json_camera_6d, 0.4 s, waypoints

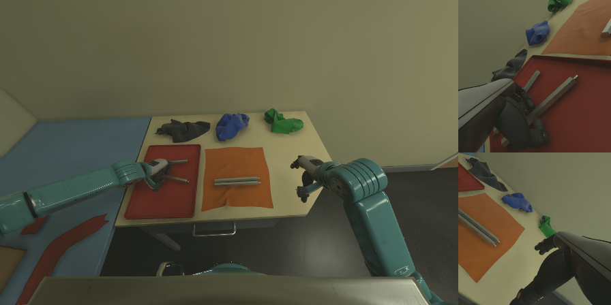R 223 91 534, 0 62 78, 0 -78 62, 96, tips 15 -12 123, 21 106 124, 4 106 125. L -269 107 713, 0 62 78, -24 76 -60, 14, tips 18 -27 106, 17 -67 107, 6 -43 75. Base. Head 0 52. Camera 1428, 0 -62 -78
{"right": {"position": [0.223, 0.091, 0.534], "rotation": [-1.000, 0.000, 0.000, 0.000, -0.783, 0.622], "gripper": 0.096, "thumb": [0.015, -0.012, 0.123], "index": [0.021, 0.106, 0.124], "middle": [0.004, 0.106, 0.125]}, "left": {"position": [-0.269, 0.107, 0.713], "rotation": [0.971, 0.188, -0.150, -0.241, 0.761, -0.602], "gripper": 0.014, "thumb": [0.018, -0.027, 0.106], "index": [0.017, -0.067, 0.107], "middle": [0.006, -0.043, 0.075]}, "base": [0.000, 0.000, 0.000], "head": [0.001, 0.900]}

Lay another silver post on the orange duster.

{"right": {"position": [0.223, 0.091, 0.534], "rotation": [-1.000, 0.000, 0.000, 0.000, -0.783, 0.622], "gripper": 0.096, "thumb": [0.015, -0.012, 0.123], "index": [0.021, 0.106, 0.124], "middle": [0.004, 0.106, 0.125]}, "left": {"position": [-0.268, 0.110, 0.717], "rotation": [0.970, 0.188, -0.150, -0.241, 0.761, -0.602], "gripper": 0.014, "thumb": [0.017, -0.026, 0.106], "index": [0.017, -0.067, 0.107], "middle": [0.006, -0.044, 0.075]}, "base": [0.000, 0.000, 0.000], "head": [0.001, 0.899]}
